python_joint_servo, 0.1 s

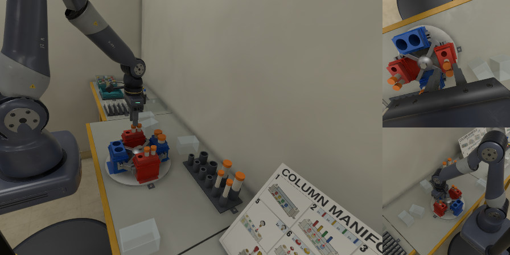R joints -18 24 110 0 46 18, 388 105 963, 0 0 -100, 0 100 0, 33. Torso joints 540. Base. Camera 195 -583 1363, 50 70 -50, 85 -50 15
arm.servo_j([-0.307, 0.420, 1.913, 0.002, 0.805, 0.307])
arm.gripper.move(0.033)
torso.move(0.540)
base.move(0.000, 0.000, 0.000)

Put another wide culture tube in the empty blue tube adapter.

arm.servo_j([-0.234, 0.412, 1.865, 0.002, 0.861, 0.235])
arm.gripper.move(0.046)
